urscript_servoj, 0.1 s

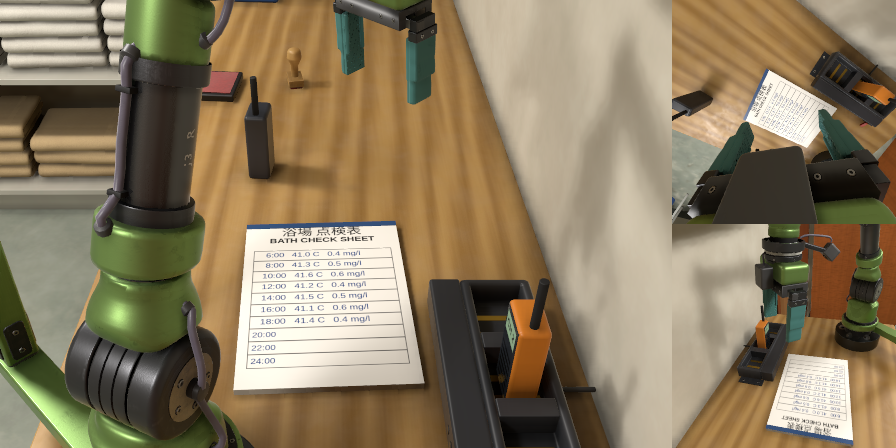R joints -18 15 1 84 -31 94 -6, 409 125 274, 7 -3 -100, -6 -100 3, 94. Camera -168 -371 643, 56 56 -61, 71 -71 0
servoj([-0.3096, 0.2550, 0.0154, 1.4606, -0.5476, 1.6437, -0.1034])
rq_move(0)

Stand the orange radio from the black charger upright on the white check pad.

servoj([-0.2948, 0.0988, -0.0194, 1.6752, -0.5545, 1.4649, 0.0498])
